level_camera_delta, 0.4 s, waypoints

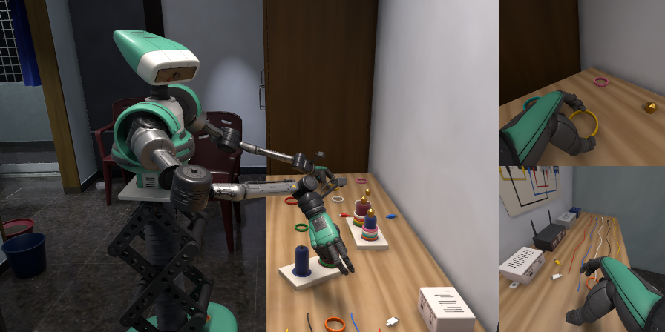R 235 598 929, 49 87 -5, -11 1 -99, 79, tips 15 0 125, 24 94 126, 6 94 125, -10 40 66, -21 39 60. L 360 726 1752, 54 82 -19, -43 7 -90, 56, tips 17 -13 125, 24 -80 125, 7 -89 125, -10 -40 60, -21 -39 55. Base. Camera 742, -1 33 94, 100 4 0

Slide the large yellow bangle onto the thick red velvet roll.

R500501498499501500500t500500500i500500500m500501500r500500500l500500500 L499487499500500501487t498498500i500498500m499507500r500498498l500499498 B500500500
